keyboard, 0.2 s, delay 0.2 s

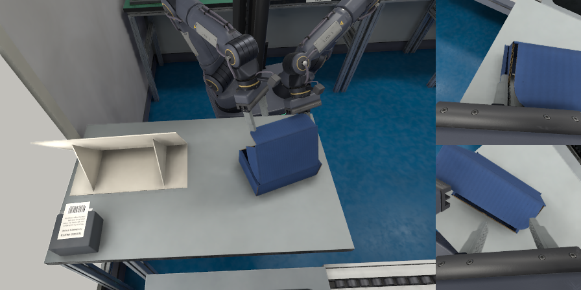R 102 658 573, 25 93 -28, -56 -9 -82, 69. L 273 747 599, 21 80 -56, -92 -2 -38, 2. Base. Camera 891, -3 81 59, 100 4 0

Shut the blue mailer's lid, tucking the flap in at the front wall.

R> d14 r5 s7 i3 q13 j5 z31
